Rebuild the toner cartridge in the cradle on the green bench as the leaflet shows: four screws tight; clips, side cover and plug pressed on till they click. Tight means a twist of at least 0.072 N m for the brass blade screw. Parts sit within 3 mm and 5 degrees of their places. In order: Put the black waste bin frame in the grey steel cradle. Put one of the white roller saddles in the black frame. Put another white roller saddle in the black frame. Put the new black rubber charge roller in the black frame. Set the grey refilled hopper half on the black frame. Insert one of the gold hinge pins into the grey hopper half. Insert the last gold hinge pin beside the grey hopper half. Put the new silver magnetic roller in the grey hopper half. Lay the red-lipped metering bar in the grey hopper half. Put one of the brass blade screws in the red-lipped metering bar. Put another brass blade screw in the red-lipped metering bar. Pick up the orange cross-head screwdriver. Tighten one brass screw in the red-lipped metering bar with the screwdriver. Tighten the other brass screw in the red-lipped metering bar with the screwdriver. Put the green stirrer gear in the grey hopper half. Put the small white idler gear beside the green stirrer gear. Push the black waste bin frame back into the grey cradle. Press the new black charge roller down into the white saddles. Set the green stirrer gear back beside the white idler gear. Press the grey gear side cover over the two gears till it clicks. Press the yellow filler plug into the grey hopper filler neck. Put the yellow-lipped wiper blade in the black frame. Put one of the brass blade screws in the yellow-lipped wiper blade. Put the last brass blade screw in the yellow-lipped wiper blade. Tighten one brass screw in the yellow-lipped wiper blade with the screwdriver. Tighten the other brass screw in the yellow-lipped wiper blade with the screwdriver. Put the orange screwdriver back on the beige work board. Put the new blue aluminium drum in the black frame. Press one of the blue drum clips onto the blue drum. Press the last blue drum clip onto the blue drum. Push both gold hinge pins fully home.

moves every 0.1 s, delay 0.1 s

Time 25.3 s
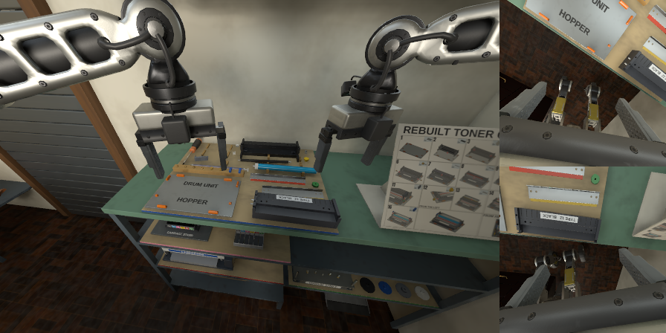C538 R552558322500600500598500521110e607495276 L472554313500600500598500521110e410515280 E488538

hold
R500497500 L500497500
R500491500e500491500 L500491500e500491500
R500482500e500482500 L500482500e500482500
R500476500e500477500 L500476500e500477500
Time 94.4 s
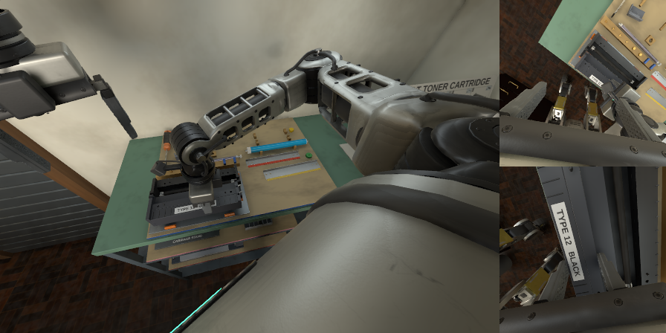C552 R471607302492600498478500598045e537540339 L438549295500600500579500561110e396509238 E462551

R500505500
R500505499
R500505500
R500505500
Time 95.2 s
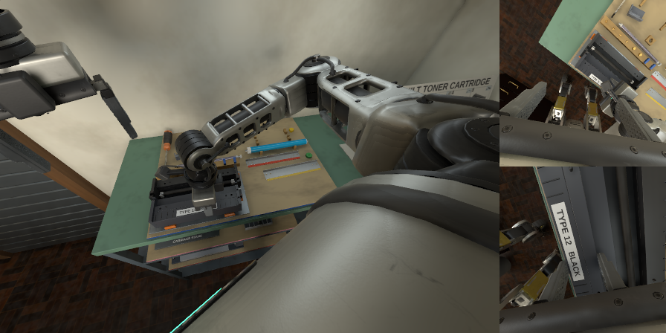C552 R471612302492600498478500598045e536542338 L438549295500600500579500561110e396509238 E462551

hold
hold
R500500500500500500510
hold
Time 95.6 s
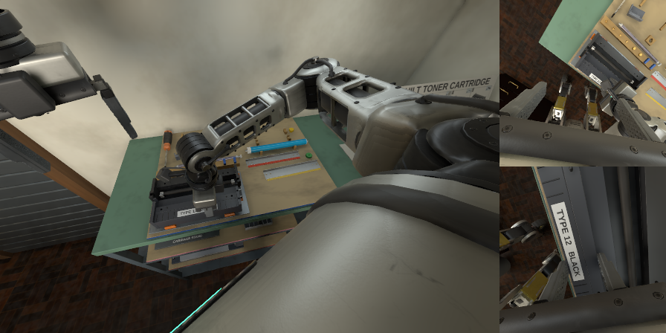C552 R471613302492600498478500598045e536543338 L438549295500600500579500561110e396509238 E462551

hold
hold
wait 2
R500490501
R500480505500501502500
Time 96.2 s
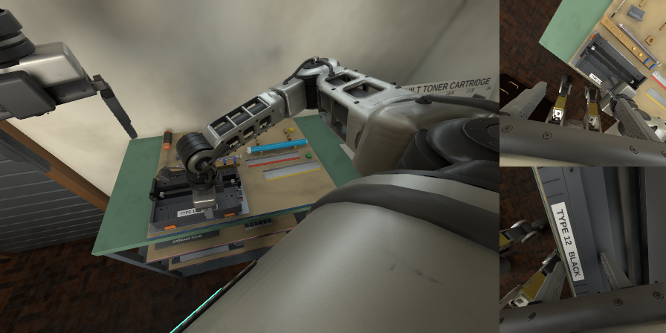C552 R471612302492600498478500598055e536542338 L438549295500600500579500561110e396509238 E462551

R498480523502508511500
R497488544503516520470
R496494559503521527500
R496498565502522531500
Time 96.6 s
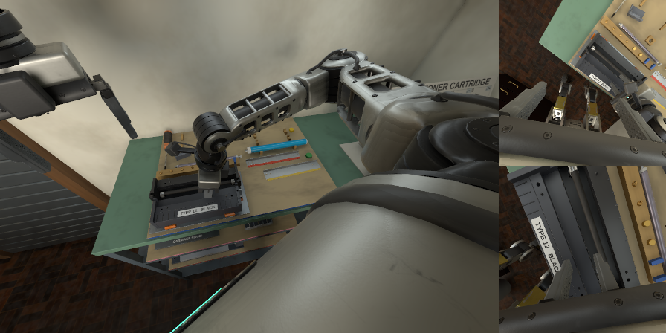C552 R469606318467594506499494600025e555540338 L438549295500600500579500561110e396509238 E462551

R496502563501520531500
R497505556500518528500
R499506542500513521500
R500506527500508515500
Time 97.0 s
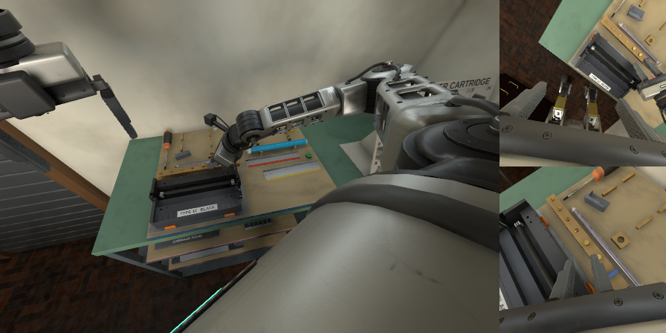C552 R468607341437575518526498596025e572544332 L438549295500600500579500561110e396509238 E462551

R499504513500504508500
hold
hold
hold
R497510500500500500495
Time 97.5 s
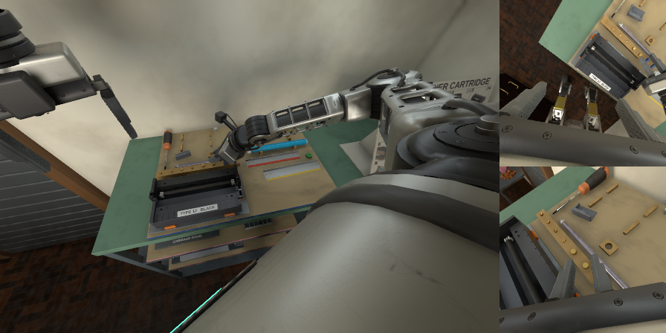C552 R468608345432570521530500596025e574546331 L438549295500600500579500561110e396509239 E462551

R494519501
R494521502
R495517502
R497510501
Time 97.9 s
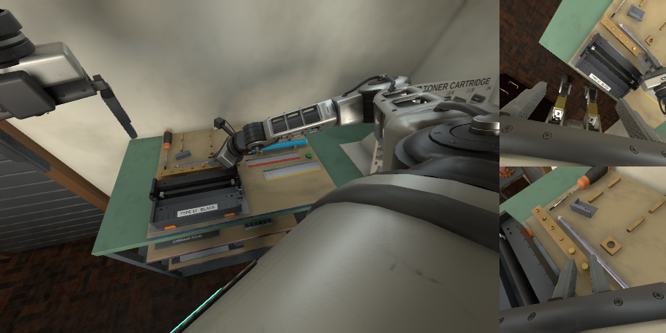C552 R466615345432570521530500596020e570550331 L438549295500600500579500561110e396509238 E462551

hold
hold
R500500500500501500479
hold
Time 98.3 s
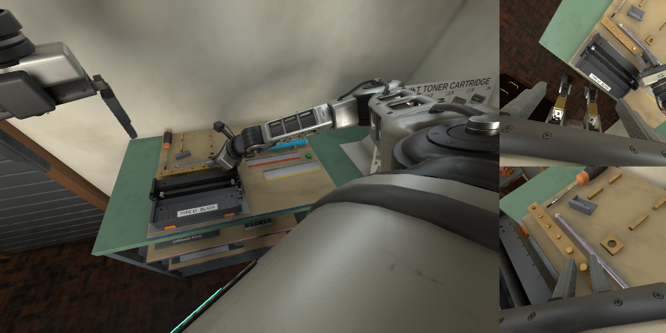C552 R466616346432570521530500595016e570550331 L438549295500600500579500561110e396509239 E462551

hold
hold
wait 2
R500491500
R502480499
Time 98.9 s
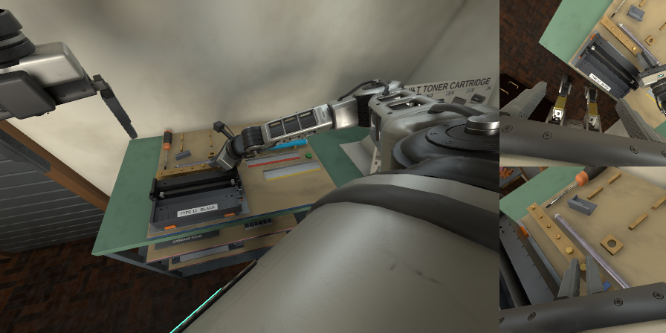C552 R466616345432570521530501595010e570550331 L438549295500600500579500561110e396509239 E462551

R509468494498501500500
R518461488494504501500
R525458485487510503500
R527462483481515504500
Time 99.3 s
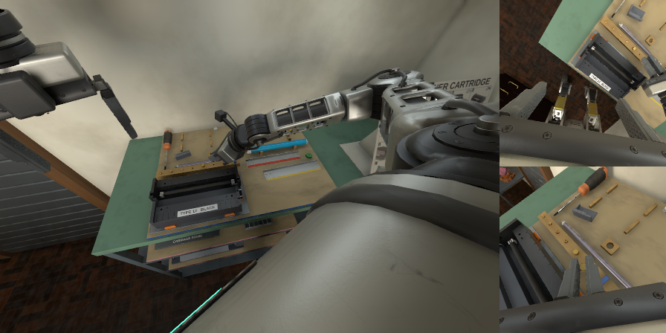C552 R471602342432571520535506594010e579542329 L438549295500600500579500561110e396509239 E462551

R521477485475519505500
R514492489471523506500
R511500491470525505500
R511500492470524505500
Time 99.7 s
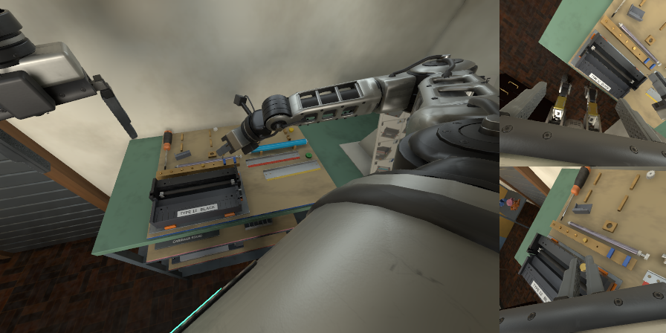C552 R479594336432572514558542570010e587538324 L438549295500600500579500561110e396509239 E462551

R511500491470524504500
R511500492470525504500
R510500492470525503500
R511501492469524502500
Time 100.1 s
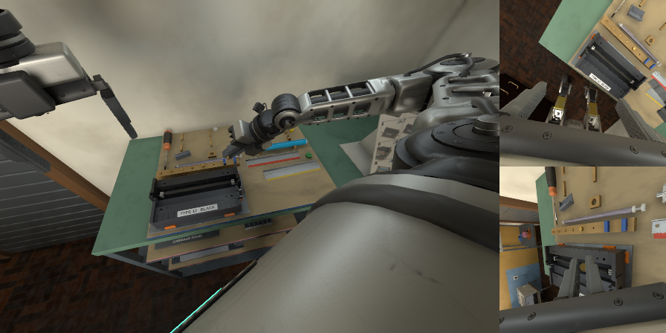C552 R484594333431572506572566520010e592536321 L438549295500600500579500561110e396509238 E462551

R510500492469524501500
R511500492470524501500
R511500492470524500500
R511500492470524499500
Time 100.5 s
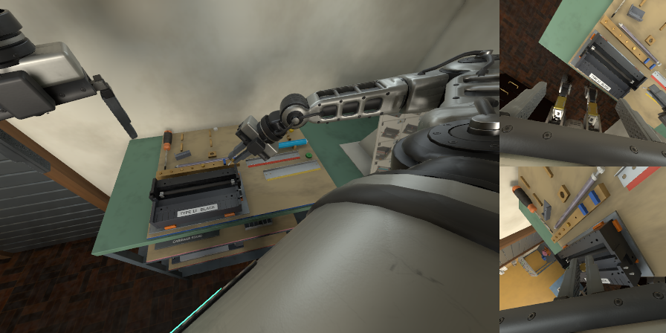C552 R489594329431572498568564464010e595534318 L438549295500600500579500561110e396509238 E462551

R510500492470524498500
R511501491470524497500
R513505490470524497500
R515511489471523497500
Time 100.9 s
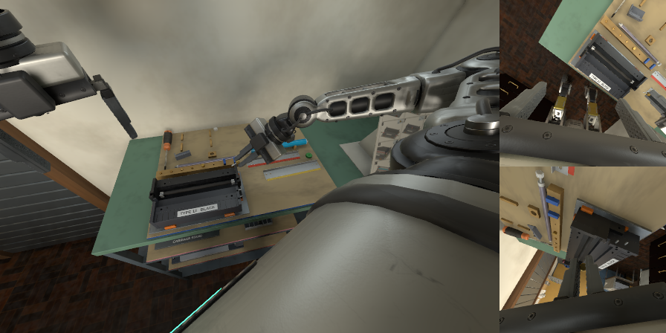C552 R493594326431572491548535419010e598532315 L438549295500600500579500561110e396509238 E462551

R520528486476519497500
R524543484482514498500
R519548485489509498500
R510543487494505498500
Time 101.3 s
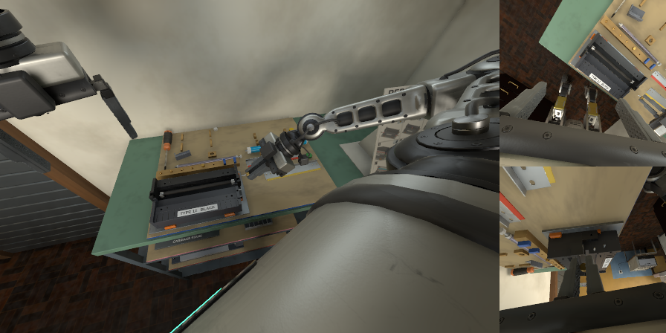C552 R502608320430570485525504403010e600532313 L438549295500600500579500561110e396509239 E462551

R499532491497502499500
R493520496
R493509499
hold
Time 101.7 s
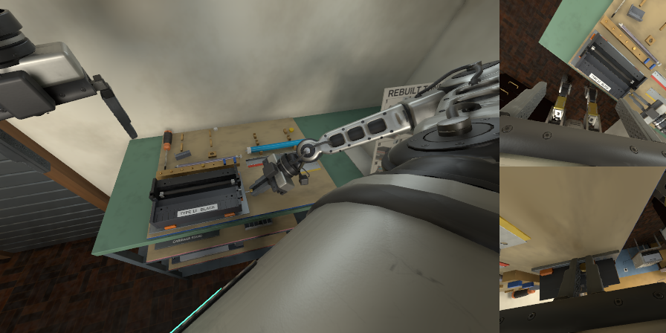C552 R501620316431570484522500402010e596538317 L438549295500600500579500561110e396509238 E462551

R500500500
hold
hold
R498500499
R497500499500501500500
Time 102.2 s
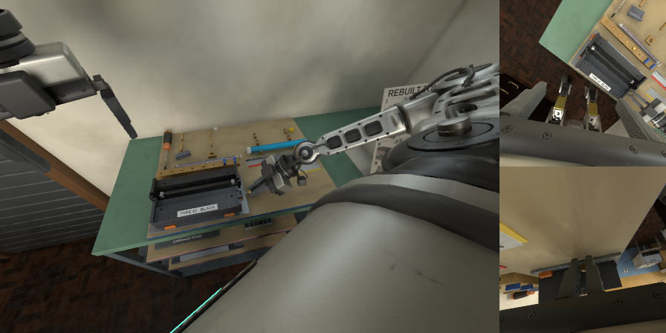C552 R501620317431571484522500402010e596538317 L438549295500600500579500561110e396509238 E462551

R495499499
R494499499
R494500499
R494500499
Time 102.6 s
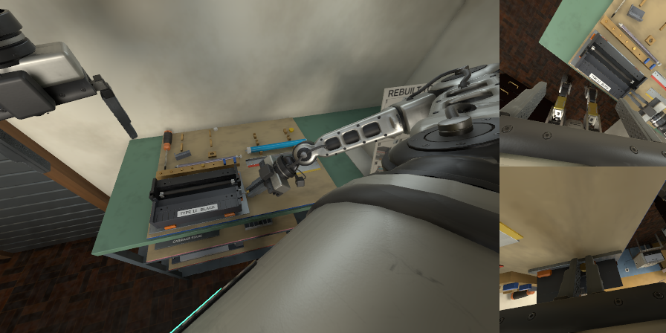C552 R499620316431571485521500402010e595539318 L438549295500600500579500561110e396509239 E462551

R494500499
R494500498
R495500498
R496500499
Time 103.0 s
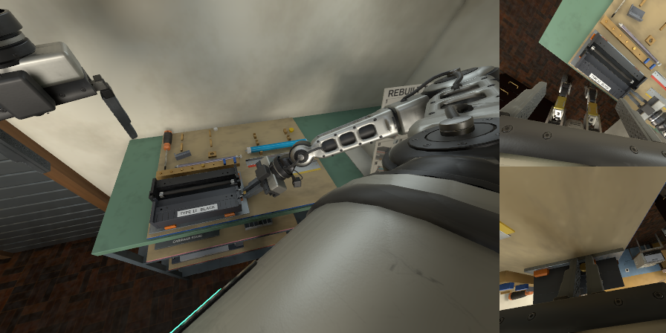C552 R496620315431570485521500402010e594540319 L438549295500600500579500561110e396509239 E462551

hold
hold
hold
R498500500500500500510
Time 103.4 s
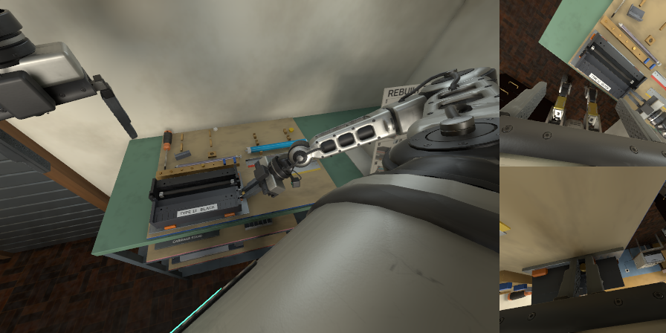C552 R496620315431571485521500402010e593540319 L438549295500600500579500561110e396509239 E462551

R498500500500500500506
hold
hold
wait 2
R503500500
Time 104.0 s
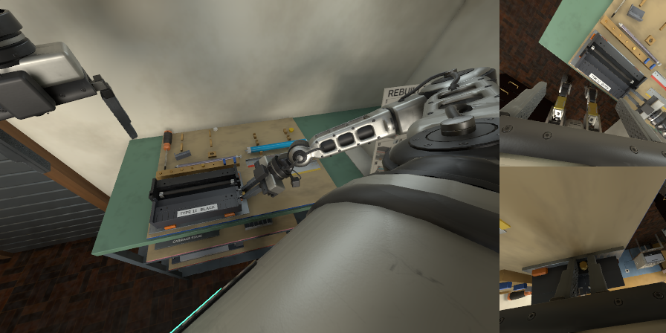C552 R496620315431571485521500402016e593540319 L438549295500600500579500561110e396509239 E462551

R506500501
R508500502
R508500502
R505500501
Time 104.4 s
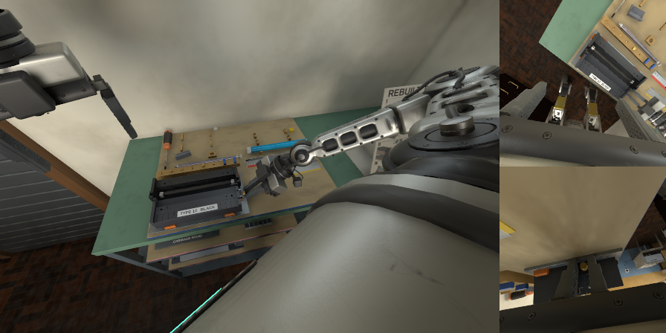C552 R498620316431571485521500402016e595539318 L438549295500600500579500561110e396509239 E462551

hold
hold
R500500500500500500483
hold
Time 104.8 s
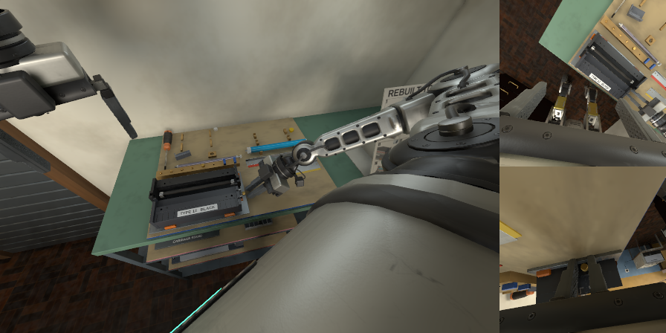C552 R499620316431571485521500402012e595539317 L438549295500600500579500561110e396509238 E462551

hold
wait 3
R499500500
R497501499
R496501499
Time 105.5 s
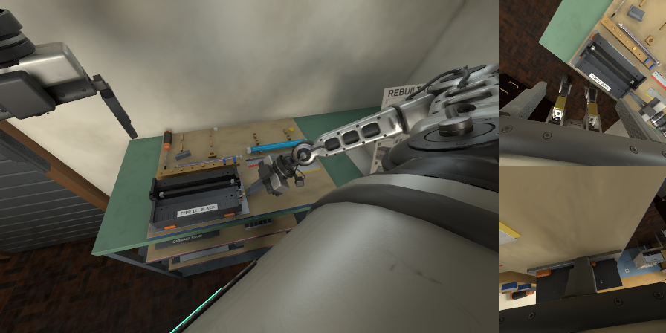C552 R498620316431571485521500402000e595539318 L438549295500600500579500561110e396509239 E462551

R497500499
R497500499
R497500499
hold
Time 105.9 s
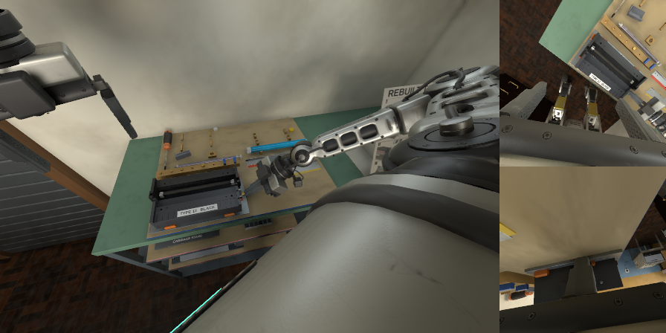C552 R497620316431571485521500402000e594540318 L438549295500600500579500561110e396509238 E462551

hold
hold
hold
R502494501 L502507505501495498460
R507487502 L504515511503488495460
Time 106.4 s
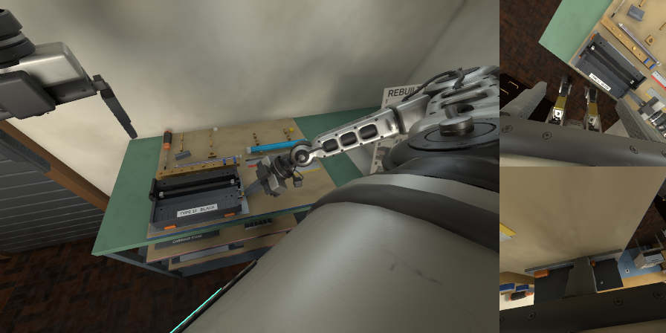C552 R497620315431571485521500402000e595539318 L438549295500600500579500562110e396510239 E462551

R513478503 L508525519504480492460
R516469503 L511533526505474489460
R516466503 L513541531505470485461
R514467503 L514544533505467483500
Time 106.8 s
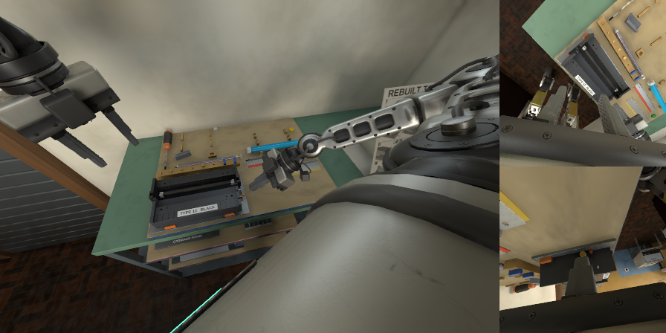C552 R503609317431571485521500402000e601530311 L442561304512599508555486583027e395519241 E462551

R510474503 L514544535503466481500
R507483502 L515544535502466480500
R503492501 L514544536501467479500
L514544535501467479500
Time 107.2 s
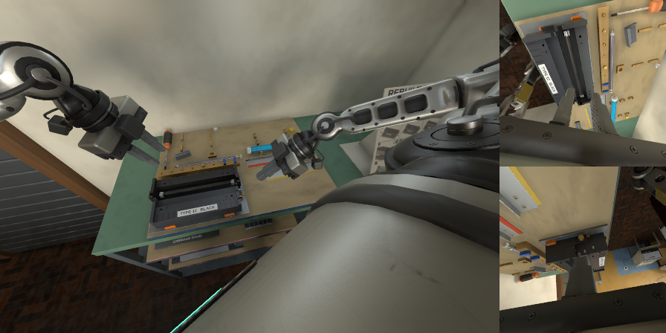C552 R507599318431571485521500402000e605524306 L448580319532592523503475597027e397535244 E462551

L514543535500468478500
L513543535498469477500
L512539533497472477500
L510534528497476479500
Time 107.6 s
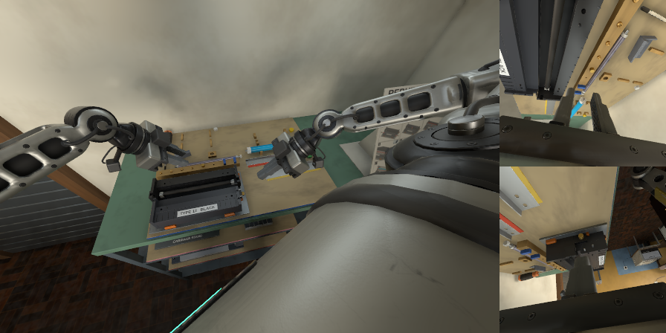C552 R507599318431571485521500402000e605524306 L454598334546580538453485587027e403551246 E462551

L507525521498483484500
L505516514499489490500
L502507507500494495500
hold
